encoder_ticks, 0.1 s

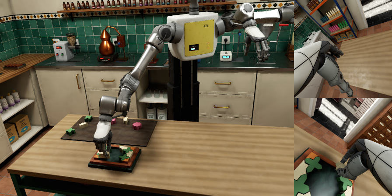R joints 12 45 15 72 27 -62 20, 554 -752 916, 0 0 -100, 79 -61 0, 5, tips 16 35 134, 18 65 136, 7 48 68, -11 47 60. L joints 89 50 -67 132 64 -97 98, 564 46 1263, 0 0 -100, -100 0 0, 104, tips 9 10 133, 25 -112 135, 6 -113 135, -11 -113 131. Torso joints 856. Base. Camera 1588 -875 1631, -87 29 -40, 34 94 -7
2181,2555,2217,2870,2354,1339,2278,5,16,35,134,18,65,136,7,48,68,-11,47,60,3057,2611,1286,3545,2781,947,3167,104,9,10,133,25,-112,135,6,-113,135,-11,-113,131,856,0,0,2048

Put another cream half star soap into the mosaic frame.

2181,2554,2217,2868,2352,1340,2280,0,18,53,129,20,48,130,7,48,68,-11,47,60,3057,2611,1286,3545,2781,947,3167,104,9,10,133,25,-112,135,6,-113,135,-11,-113,131,856,0,0,2048
